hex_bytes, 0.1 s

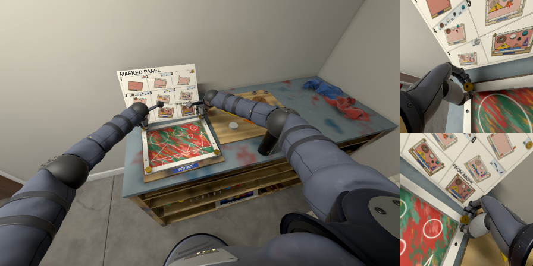R 5 580 635, 0 100 -1, -34 1 94, 19, tips 15 30 124, 24 64 125, 6 64 125, -10 40 63, -21 39 57. L -301 579 542, 0 100 0, 64 0 -77, 18, tips 16 -30 124, 24 -64 125, 6 -63 124, -10 -40 63, -21 -39 56. Base. Head -17 49. Camera 1498, 0 75 66, 100 0 0

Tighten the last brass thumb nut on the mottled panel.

8008037FB803805A2CF527F57F98118008008008008008008008008007FE8007F28008008008047FDA30F707FF7F27F98008008008008008008018017EF800800800800800800800800
